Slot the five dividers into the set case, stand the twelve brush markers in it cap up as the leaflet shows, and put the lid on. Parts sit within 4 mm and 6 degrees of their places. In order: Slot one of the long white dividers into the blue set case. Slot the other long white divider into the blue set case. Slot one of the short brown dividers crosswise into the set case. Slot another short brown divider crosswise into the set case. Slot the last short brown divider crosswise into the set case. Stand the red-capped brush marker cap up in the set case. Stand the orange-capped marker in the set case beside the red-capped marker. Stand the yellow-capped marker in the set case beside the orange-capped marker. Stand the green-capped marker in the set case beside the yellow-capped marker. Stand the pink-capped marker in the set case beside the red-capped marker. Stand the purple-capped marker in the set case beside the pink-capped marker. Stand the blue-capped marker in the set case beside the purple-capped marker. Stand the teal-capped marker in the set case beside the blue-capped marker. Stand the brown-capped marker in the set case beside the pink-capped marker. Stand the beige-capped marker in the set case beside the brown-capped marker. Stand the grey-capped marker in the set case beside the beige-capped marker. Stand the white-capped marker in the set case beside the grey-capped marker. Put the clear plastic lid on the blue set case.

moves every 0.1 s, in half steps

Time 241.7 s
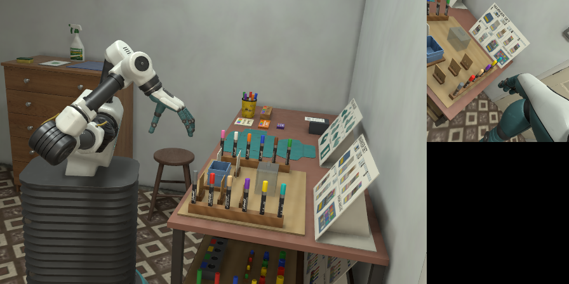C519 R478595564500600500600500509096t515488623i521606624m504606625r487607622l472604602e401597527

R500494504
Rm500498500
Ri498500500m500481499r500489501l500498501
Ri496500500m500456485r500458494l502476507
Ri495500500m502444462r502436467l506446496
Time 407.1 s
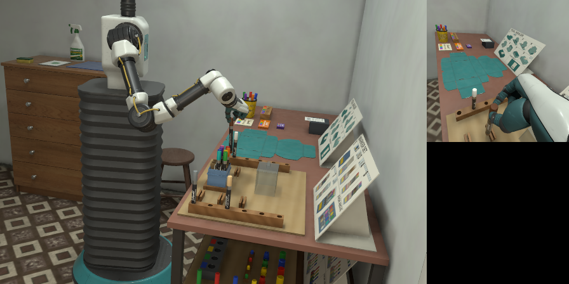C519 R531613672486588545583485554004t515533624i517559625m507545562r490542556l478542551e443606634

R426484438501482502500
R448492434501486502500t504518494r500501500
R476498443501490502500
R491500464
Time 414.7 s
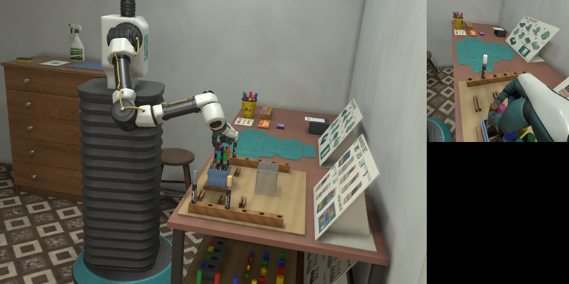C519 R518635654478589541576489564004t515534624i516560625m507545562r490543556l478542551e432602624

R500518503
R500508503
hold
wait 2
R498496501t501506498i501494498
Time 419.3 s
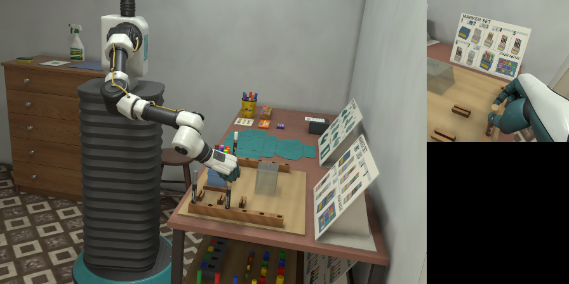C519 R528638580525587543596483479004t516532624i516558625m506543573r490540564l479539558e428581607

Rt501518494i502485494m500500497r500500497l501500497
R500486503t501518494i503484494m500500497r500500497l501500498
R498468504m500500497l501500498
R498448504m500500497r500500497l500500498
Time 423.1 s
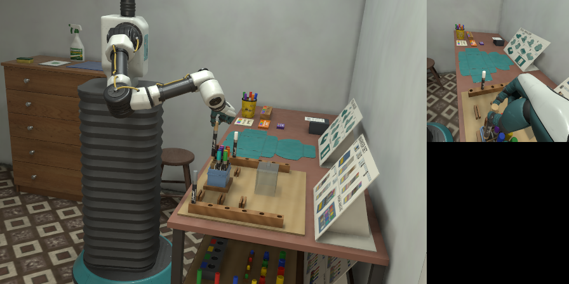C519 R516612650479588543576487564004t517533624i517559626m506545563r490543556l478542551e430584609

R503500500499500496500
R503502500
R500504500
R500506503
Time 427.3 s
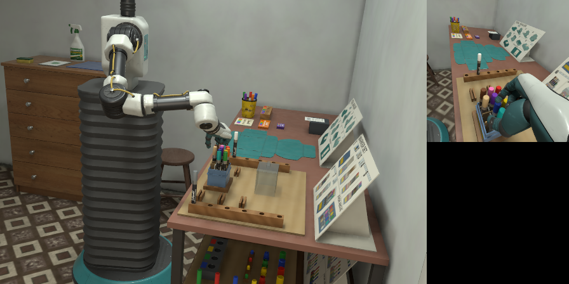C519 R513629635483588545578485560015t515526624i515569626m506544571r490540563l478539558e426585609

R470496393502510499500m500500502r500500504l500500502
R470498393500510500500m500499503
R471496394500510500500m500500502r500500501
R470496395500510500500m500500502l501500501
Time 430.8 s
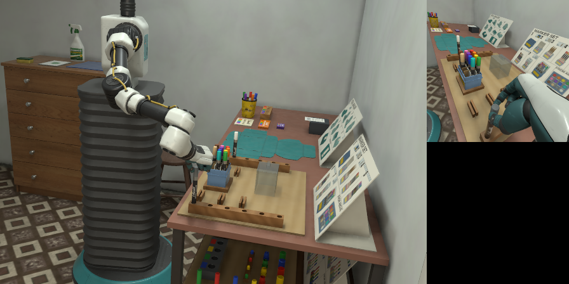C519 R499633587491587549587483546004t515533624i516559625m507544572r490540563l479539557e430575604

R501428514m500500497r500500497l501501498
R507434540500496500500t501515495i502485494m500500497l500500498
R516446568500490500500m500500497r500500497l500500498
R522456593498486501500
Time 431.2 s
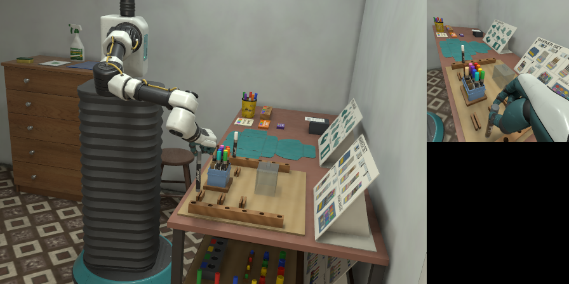C519 R502621596489587548585483551003t515533624i516559625m507544568r490540560l479540555e423564600

R526458605498486501500t502515495m500500497r500501497l500501498
R525460608498486501500
R527460607500486500500m500500497r500501498l500501498
R527464607500486500500
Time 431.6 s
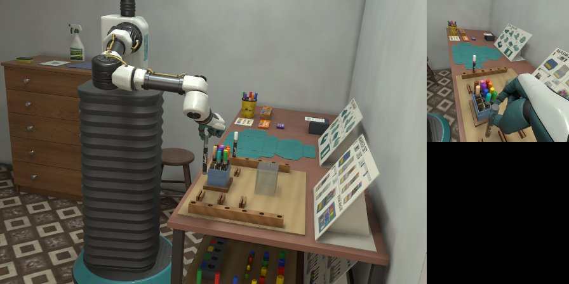C519 R506614615483588545580485559004t515533624i516559625m507544565r490541558l479541553e422558598

R528470609500488500500m500501498r500501498l500501498
R529482606500492500500
R528494601500496500500
R524500579t503515495m500501499r499501499
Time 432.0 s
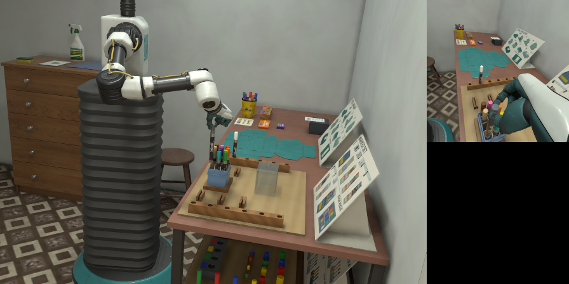C519 R513611639480588544576486564004t515533624i516559625m507545564r490542556l478542551e425571602

R516500555
R509498528
hold
hold
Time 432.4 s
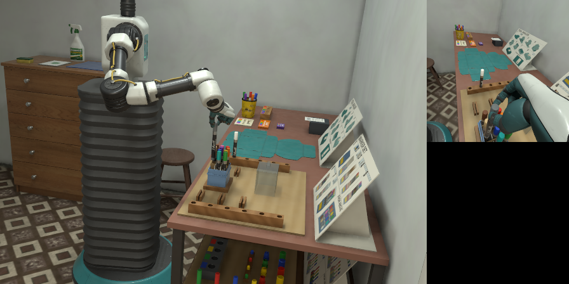C519 R514611644480588544576485564004t516533624i516559625m507546563r490542556l478542551e428578606

R498498501
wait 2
R500498503
R501500502
hold
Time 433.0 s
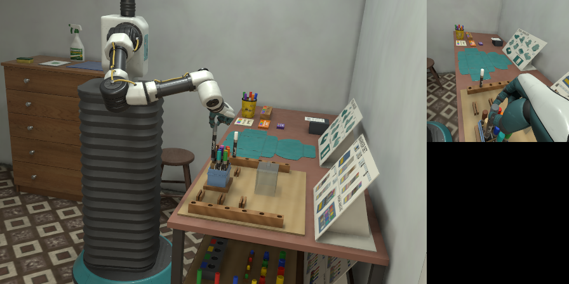C519 R514611644480588544576485564004t516533624i516559625m507546563r490542556l478542551e428578606

hold
R498498501
hold
hold
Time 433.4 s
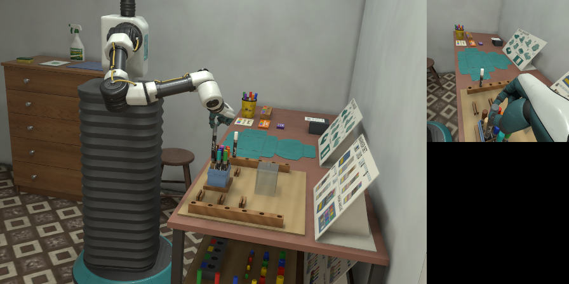C519 R514611644480588544576485564004t516533624i516559625m507546563r490542556l478542551e428578606

R500498503
R500504503498500501500
R500508503496500501500
R501508502
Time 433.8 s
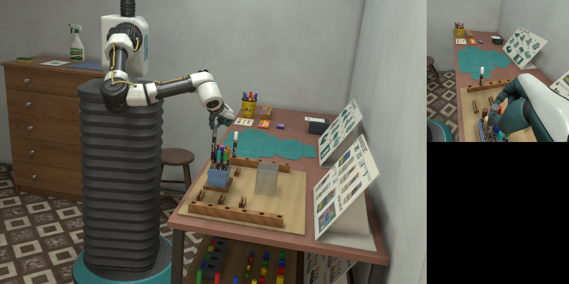C519 R514613644480588542576487564004t516533624i516559625m507546563r490542556l478542551e428579606

R502508503500500500500
R504508502
R506508501
R506506501
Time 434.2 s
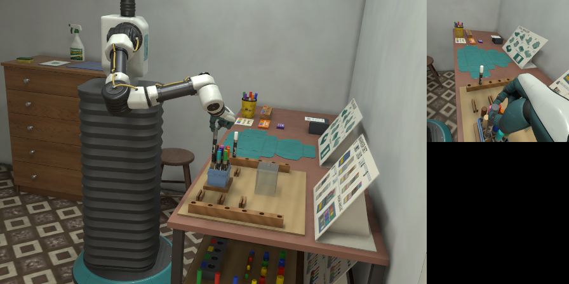C519 R515615644480588543576486564004t516533624i516559625m507546563r490542556l478542551e429582608

R506506501
R504508502
R501508502
R500508503
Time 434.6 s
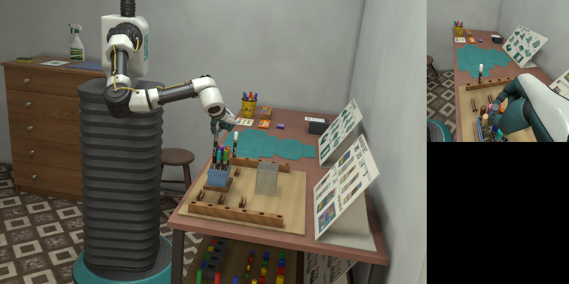C519 R516617643480588543576486564004t516533624i516559625m507546563r490542556l478542551e430585609

R498508504
R498506504
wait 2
R498498501
hold
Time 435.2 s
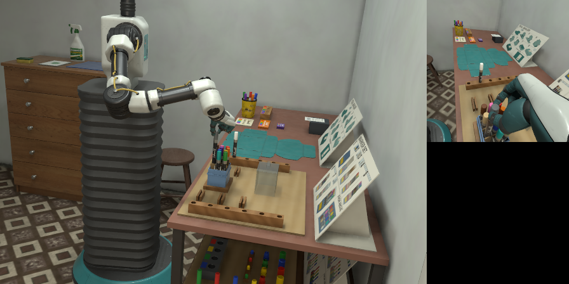C519 R516619644480588543576486564004t516533624i516559625m507546563r490542556l478542551e429586610

R500500503t502514495i502487495r500501500
R500508503t502513496i502488496
R500520503t502512496i501489496
R498532501i501490497
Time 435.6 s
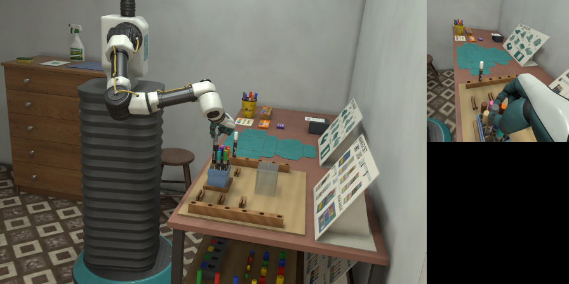C519 R516622644480588543576486564005t516532624i516559625m507546563r490543556l478542551e429587611

R497538502t502511497
R497540502i501491497
R498540504
R500538503t501510497
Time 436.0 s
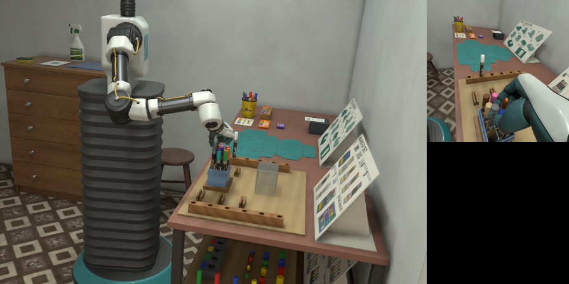C519 R515630644480588543576486564005t516532624i516559625m507546563r490543556l478542551e429592615

R500534503
R500526503
R498518501
R498508501
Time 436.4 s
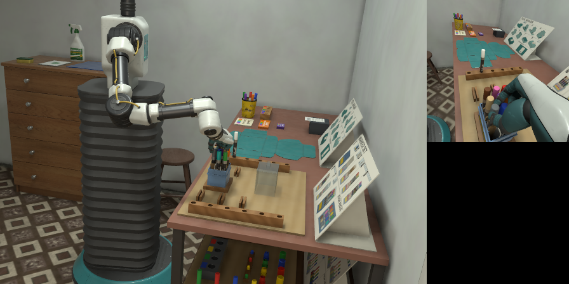C519 R515637644480588543576486564005t516532624i516559625m507546563r490543556l478542551e430596618

hold
R500498503
hold
hold
R498496501t500508498i501493498
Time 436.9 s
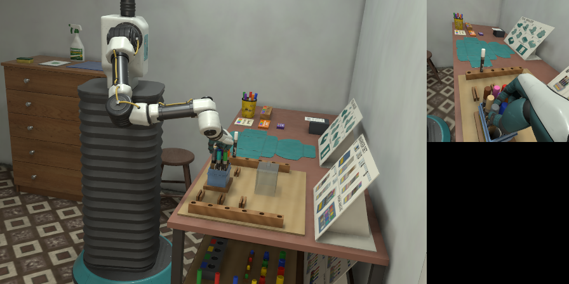C519 R515637644480588543576486564005t516532624i516559625m507546563r490543556l478542551e429596618

R497494500t500503499i500497499
R497492500t500499500i500501500
R497486500t501497500i500503500
R498474504t501495500i500505500
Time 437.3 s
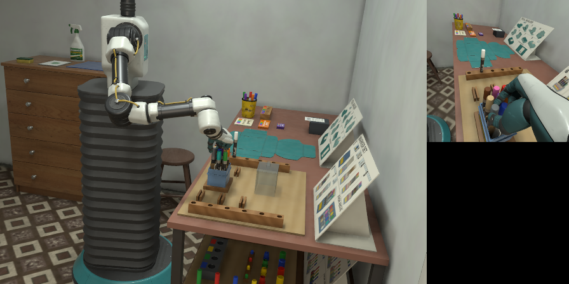C519 R515635643480588543576486564008t516530624i516561625m507546563r490543556l478542551e429595617

R501462512500498500500t500494500i500507500m500500503r500499502l500499501
R512462533500494500500t499497500m500498507r500498506l501498505
R526470558500490500500m500497506r500499504l500499504
R538482581500486500500t499500500i499501500m500499507r500497504l500499503
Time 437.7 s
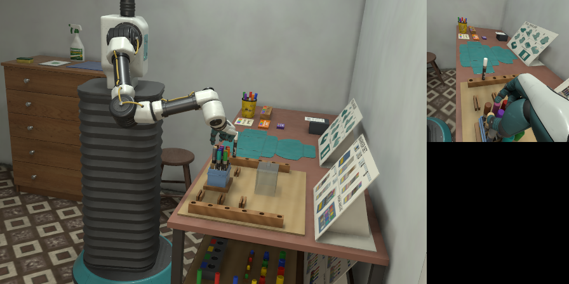C519 R517629649478588542573486567015t516526624i516568625m507543568r490541560l478540555e433597619

R544492597502482499500m499500505r500498504l501498503
R546496605503480500500m499501504l501498503
R546496605502480499500
R546496605502480499500m500500502r500501502
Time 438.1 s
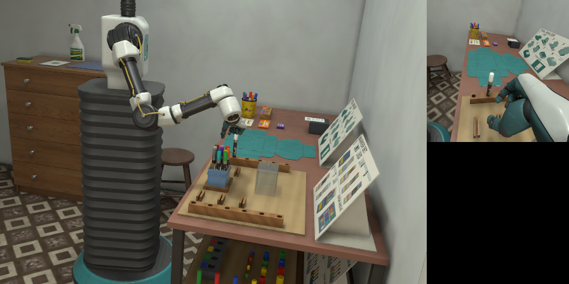C519 R528629673472587540562485577015t515526624i515568625m506544573r490539564l479538558e449608641

R545498604502480499500m500500501l500501501
R543496602500482500500
R543496602500482500500l500501501
R540500597502482499500r500500501
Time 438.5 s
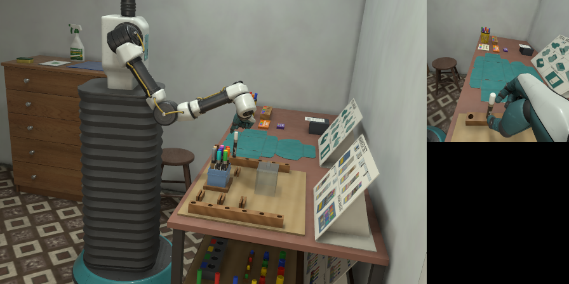C519 R537629694466587537551484585015t515526624i515568625m506543574r490540566l478539559e465608664

R534506587500484497500
R519522563500490497500
R504536539
R493540518499498498500
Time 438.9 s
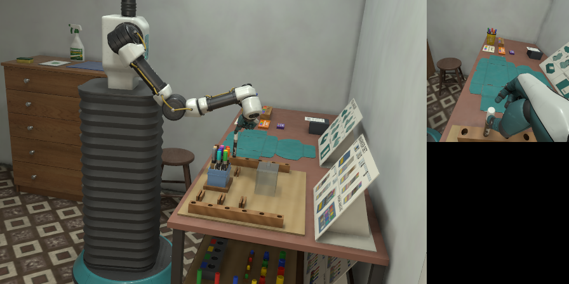C519 R541635705465587535545483588015t515526624i515568625m506543574r490540566l478539559e471605676

R492532509
R494518505500500500500
hold
hold
hold
